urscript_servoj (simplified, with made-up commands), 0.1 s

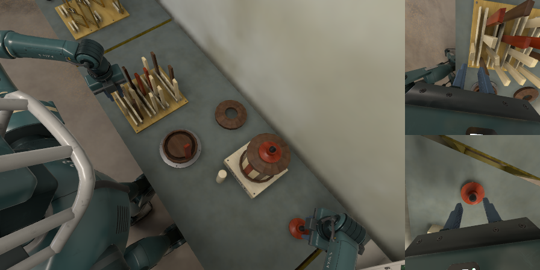R joints 95 46 -124 65 -72 65 -109, 548 -392 74, 0 0 -100, -84 -54 0, 47. L joints 72 99 -76 138 -90 85 123, 267 360 175, 0 -1 -100, 99 -11 0, 26. Torso joints 341. Base. Camera 256 -169 871, 24 30 -93, 81 -58 2
right: servoj([1.6633, 0.8013, -2.1583, 1.1289, -1.2618, 1.1375, -1.9065])
right: rq_move(146)
left: servoj([1.2518, 1.7220, -1.3185, 2.4089, -1.5759, 1.4893, 2.1544])
left: rq_move(194)
set_torso([0.341])
set_base([0.000, 0.000, 0.0000])

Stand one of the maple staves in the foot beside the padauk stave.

right: servoj([1.6657, 0.8019, -2.1586, 1.1304, -1.2625, 1.1392, -1.9055])
left: servoj([1.2819, 1.7774, -1.3751, 2.3874, -1.5852, 1.4677, 2.1681])
set_torso([0.340])
set_base([0.000, 0.000, -0.0001])
